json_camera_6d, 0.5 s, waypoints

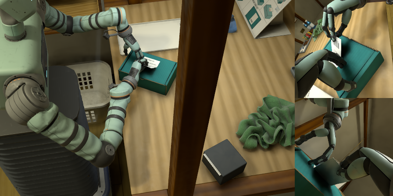R -14 -140 1576, 48 -23 85, 21 -91 -36, 0, tips 13 35 104, 19 42 105, 3 43 105. L -69 -185 1654, -9 55 83, -83 -50 24, 48, tips 13 -9 104, 18 -69 106, 4 -69 105. Base. Camera 2082, -1 -61 -79
{"right": {"position": [-0.014, -0.140, 1.576], "rotation": [-0.854, -0.350, 0.385, 0.211, -0.909, -0.360], "gripper": 0.000, "thumb": [0.013, 0.035, 0.104], "index": [0.019, 0.042, 0.105], "middle": [0.003, 0.043, 0.105]}, "left": {"position": [-0.069, -0.185, 1.654], "rotation": [-0.554, 0.667, -0.498, -0.828, -0.505, 0.244], "gripper": 0.048, "thumb": [0.013, -0.009, 0.104], "index": [0.018, -0.069, 0.106], "middle": [0.004, -0.069, 0.105]}, "base": [0.000, 0.000, 0.000]}

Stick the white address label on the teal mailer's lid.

{"right": {"position": [-0.012, -0.155, 1.568], "rotation": [-0.854, -0.349, 0.385, 0.210, -0.909, -0.359], "gripper": 0.000, "thumb": [0.015, 0.052, 0.096], "index": [0.017, 0.032, 0.101], "middle": [0.003, 0.040, 0.103]}, "left": {"position": [-0.070, -0.182, 1.659], "rotation": [-0.555, 0.665, -0.500, -0.826, -0.514, 0.233], "gripper": 0.049, "thumb": [0.013, -0.008, 0.104], "index": [0.018, -0.070, 0.105], "middle": [0.004, -0.072, 0.106]}, "base": [0.000, 0.000, 0.000]}
